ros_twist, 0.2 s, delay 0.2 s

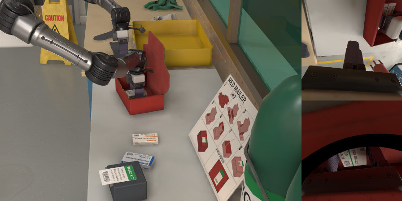R 507 -43 820, 0 0 -100, 24 -97 0, 63. L 457 127 949, 7 -30 -95, 3 -95 30, 0. Camera 413 -1868 1827, 8 86 -50, 100 -8 1

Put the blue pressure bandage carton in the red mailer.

right_twist: {linear: {x: -0.014, y: -0.099, z: 0.172}, angular: {x: 0.01, y: -0.01, z: -0.11}}
right_gripper: {position: 0.081}
left_twist: {linear: {x: 0.000, y: 0.000, z: 0.000}, angular: {x: 0.00, y: 0.00, z: 0.00}}
left_gripper: {position: 0.000}
